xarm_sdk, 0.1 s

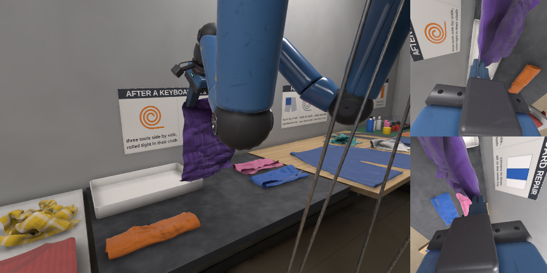R 532 -117 385, 64 -2 -77, 77 -1 64, 2. L 533 83 359, 64 0 -77, -77 0 -64, 3. Base. Camera -125 424 388, 84 -50 -20, -52 -85 -4
right.set_servo_cartesian([532.2, -117.0, 384.6, 140.1, 0.3, 89.0])
right.set_gripper_position(14)
left.set_servo_cartesian([533.1, 82.6, 359.3, -140.0, 0.0, -90.3])
left.set_gripper_position(23)
base.move(0.0, 0.0, 0.0)

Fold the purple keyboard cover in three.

right.set_servo_cartesian([532.2, -117.0, 384.6, 140.0, 0.3, 89.0])
right.set_gripper_position(24)
left.set_servo_cartesian([533.0, 82.7, 359.4, -140.0, 0.0, -90.3])
left.set_gripper_position(29)
